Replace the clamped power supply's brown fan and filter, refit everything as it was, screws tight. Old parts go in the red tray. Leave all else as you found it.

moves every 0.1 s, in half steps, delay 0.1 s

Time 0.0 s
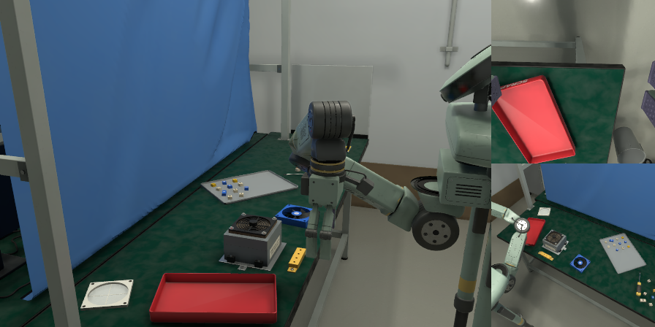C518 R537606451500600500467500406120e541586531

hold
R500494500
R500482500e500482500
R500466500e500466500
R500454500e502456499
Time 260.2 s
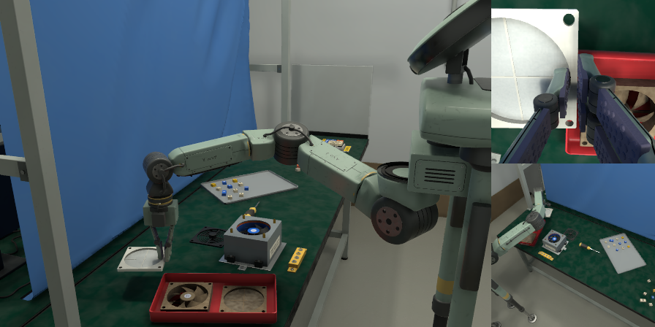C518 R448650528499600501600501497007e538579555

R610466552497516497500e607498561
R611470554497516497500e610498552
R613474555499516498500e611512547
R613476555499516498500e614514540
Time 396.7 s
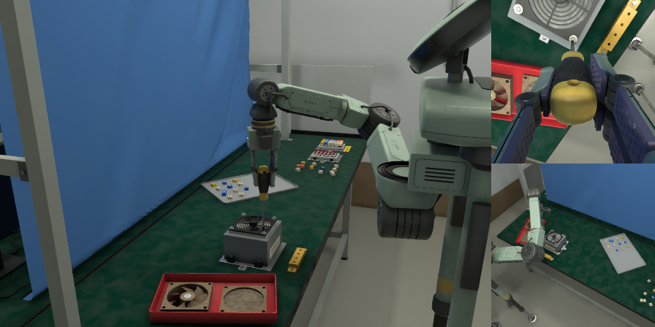C518 R511609549500600500594500533030e594576569

R500500500500388500500e500502500
R501500502500390500500e500502500
R500500500500388500500e502498499
R500500500500390500500e499504503
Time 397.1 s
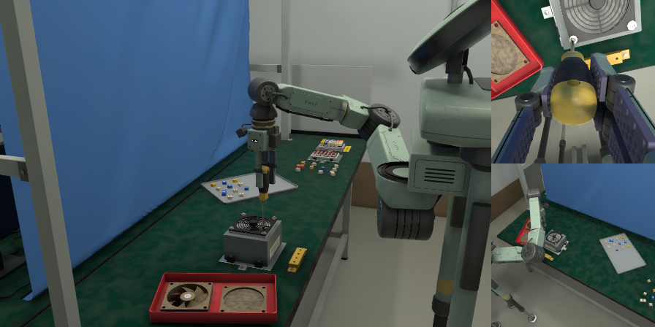C518 R511609549500600500540500592030e594576569

R500498500500388500500e500500500
R500500500500390500500e501490496
R500500500500388500500e499496498
R500500500500394500500e501494497
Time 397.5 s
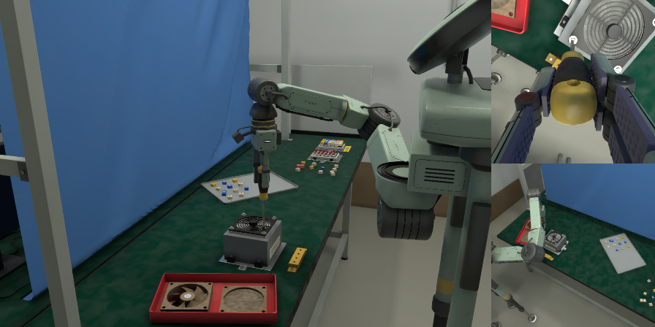C518 R511609549500600500459500591030e594576569

R498506501500434500500e505492496
R500510500500484500500
R500508500500544500500
R502504499498590501500e511478490
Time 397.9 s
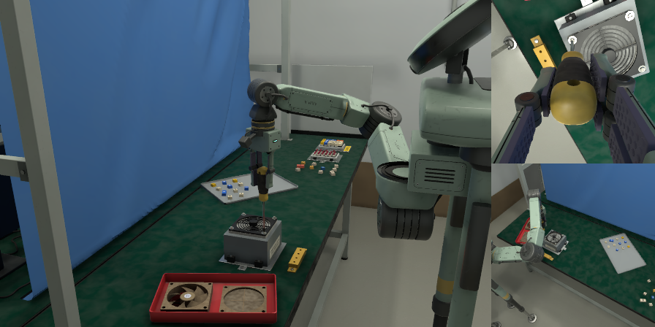C518 R510610549500600500431500573030e595573568

R500504500498594501500
R500504500500580500500e504490494
R499504498500572500500e500502500
R499504498498572501500e502498499
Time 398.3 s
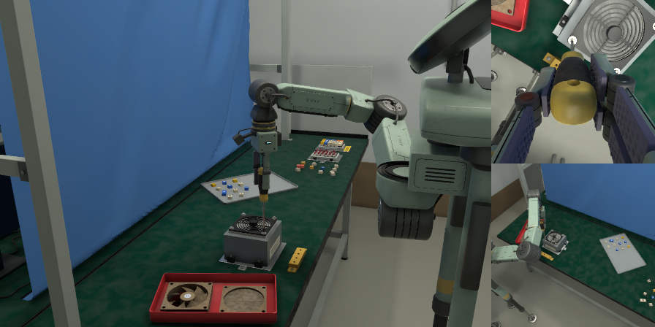C518 R511610549500600501488499599030e597570566

R500504500498572501500e499506503
R500504500498572501500e499508504
R499504498498570501500e496516508
R499504498498568501500
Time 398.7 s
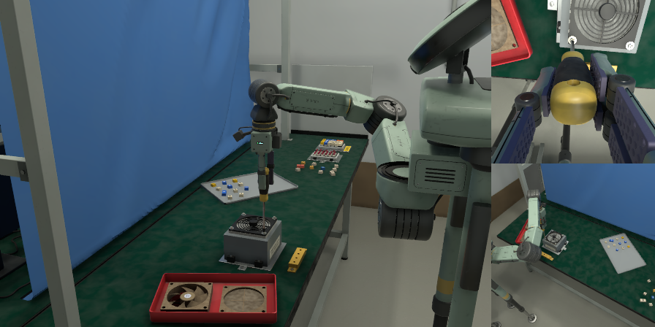C518 R511610549500600500540500592030e597571567

R497504499498552501500
R500500500500498500500
hold
hold
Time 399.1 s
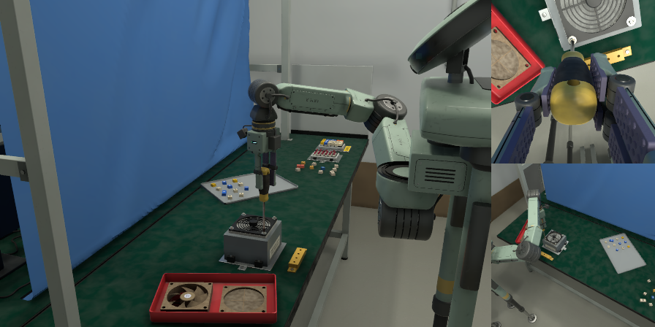C518 R511610549500600501556499583030e597571567

hold
hold
R498502501500530500500
R497504499500558500500e498502501
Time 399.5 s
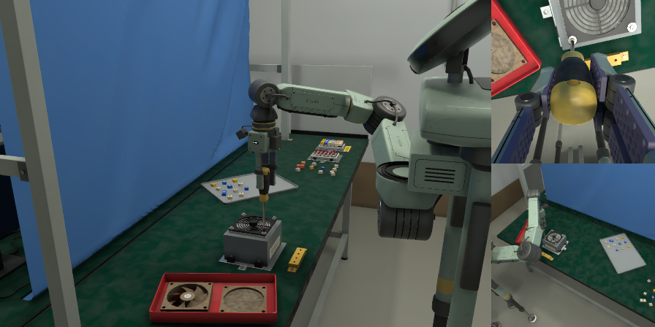C518 R511610549500600501562499578030e597569566

R497504499500570500500e499504503
R498504501498572501500e499508504
R500504500498568501500e501508504
R499504498499564503500
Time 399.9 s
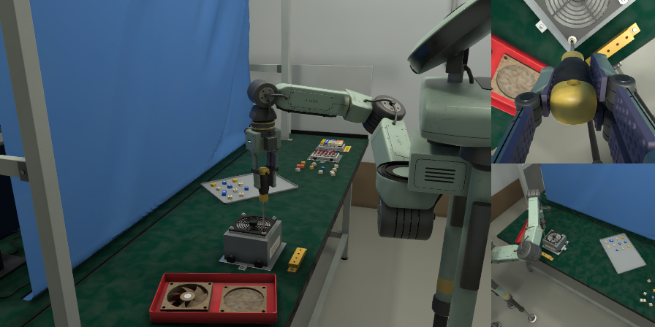C518 R511610549500600501592499539030e596570567

R499504498498554501500e503504501
R498504501498542501500e495520510
R498504501498526501500
hold
